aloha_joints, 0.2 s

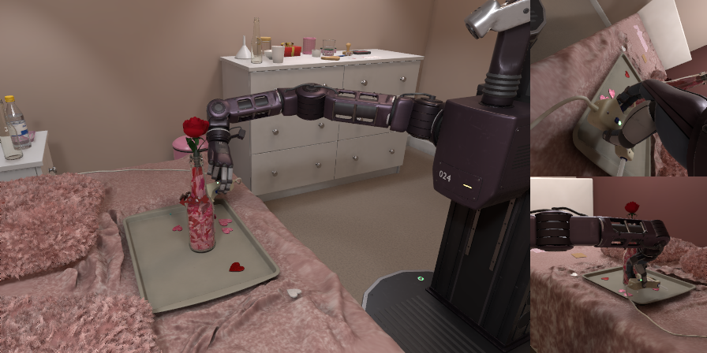R joints 98 49 -112 42 148 -77 -108, 585 -342 71, 26 4 -97, 6 100 5, 40, tips 13 15 104, 21 66 105, 4 70 105, -8 36 47, -18 35 43. Torso joints 335. Camera 861 524 514, -39 -82 -42, -91 42 1
[1.708, 0.853, -1.954, 0.733, 2.581, -1.337, -1.879, 0.50, 0.013, 0.015, 0.104, 0.021, 0.066, 0.105, 0.004, 0.070, 0.105, -0.008, 0.036, 0.047, -0.018, 0.035, 0.043, 0.335]

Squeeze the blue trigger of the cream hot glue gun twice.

[1.708, 0.853, -1.955, 0.733, 2.582, -1.338, -1.879, 0.29, 0.016, 0.049, 0.091, 0.018, 0.048, 0.101, 0.005, 0.051, 0.099, -0.008, 0.036, 0.047, -0.018, 0.036, 0.043, 0.335]
